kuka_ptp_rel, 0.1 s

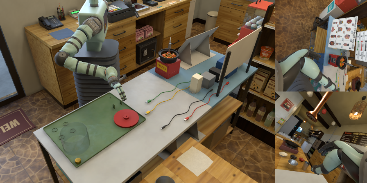R joints -45 65 22 115 1 -79 141, 253 -700 236, 42 -60 -68, 8 -72 69, 44, tips 13 11 104, 20 67 105, 5 67 106. L joints -38 71 49 137 132 -67 136, 298 299 374, 36 -93 -8, -39 -23 89, 81, tips 13 10 103, 18 -89 104, 3 -90 105. Torso joints 344. Base. Camera 342 -1691 1063, -1 79 -62, 100 2 1

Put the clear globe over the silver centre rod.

R: PTP_REL {A1 -0.95, A2 -1.68, A3 1.60, A4 -0.22, A5 2.32, A6 -2.39, A7 -0.73}
R: GRIP(43.7)
L: PTP_REL {A1 -0.03, A2 0.06, A3 0.27, A4 0.01, A5 0.19, A6 -0.09, A7 0.12}
SET_torso({t1 -1.0})
